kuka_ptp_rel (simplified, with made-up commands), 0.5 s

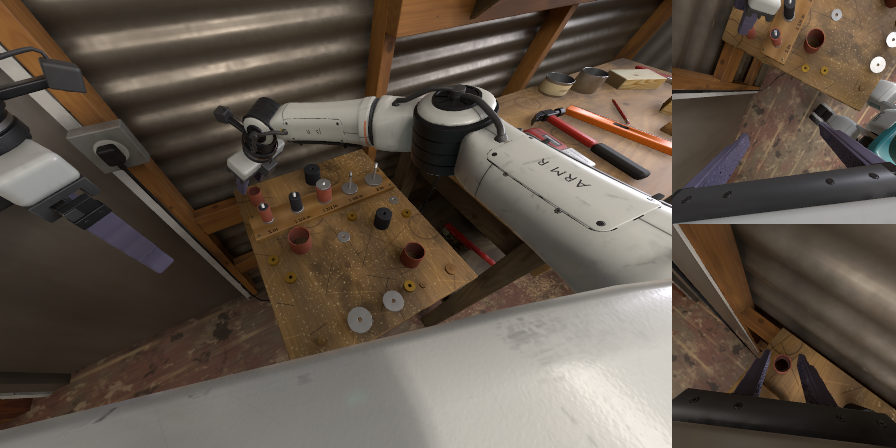R joints 86 -3 -102 53 -94 47 15, 632 125 833, 37 37 -85, 71 -70 0, 49. L joints 99 60 -80 121 -76 104 -157, 370 250 989, 0 0 -100, -64 -77 0, 128. Torso joints 317. Base. Head -12 55. Camera 141 -15 1276, 56 -12 -82, -21 -98 0

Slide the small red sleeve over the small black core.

R: PTP_REL {A1 -2.81, A2 -0.77, A3 -0.99, A4 -1.97, A5 -1.08, A6 -2.25, A7 -0.60}
L: PTP_REL {A1 -0.02, A2 -0.04, A3 -0.02, A4 -0.09, A5 -0.02, A6 0.00, A7 -0.05}
